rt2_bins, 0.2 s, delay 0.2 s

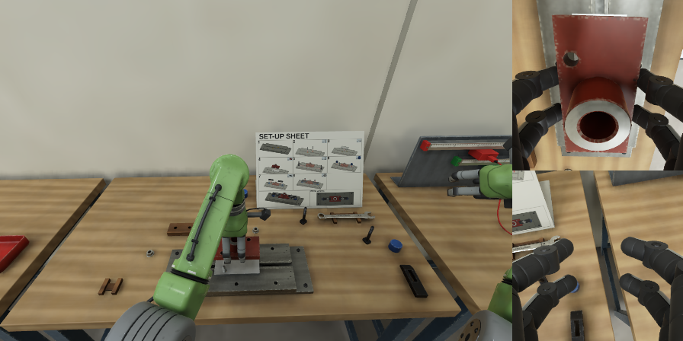R 552 -539 289, 70 -12 -71, -17 -99 0, 39, tips 18 -28 147, 18 28 147, -18 28 147, -18 -28 147. L 516 43 120, 1 0 -100, -100 0 -1, 57, tips 18 37 146, 18 -36 146, -18 -36 146, -18 37 146. Base. Camera 120 -4 658, 81 -2 -58, -2 -100 0

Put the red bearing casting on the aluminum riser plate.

0 128 128 128 128 128 128 175 128 128 128 128 128 128 128 128 128 128 128 128 127 128 117 128 128 128 170 128 128 128 128 128 128 128 128 128 128 128 128 128 128 128
